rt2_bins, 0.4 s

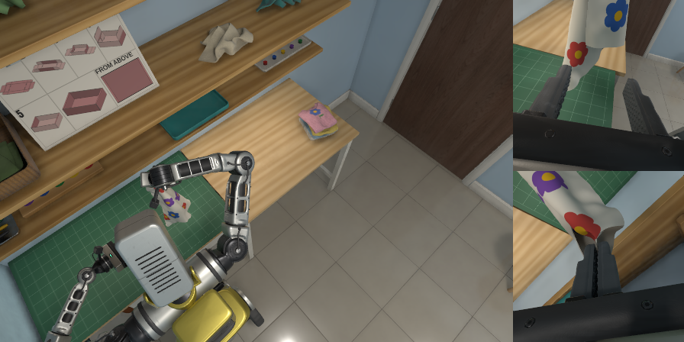R 392 -164 1281, 53 4 -85, 46 82 33, 2. L 372 26 1042, 4 -98 -21, -100 -4 0, 57. Base. Camera -280 -73 2303, 38 -32 -86, -68 -73 -3

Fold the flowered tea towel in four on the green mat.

0 135 112 127 128 128 97 254 125 115 128 128 128 137 115 128 128 128
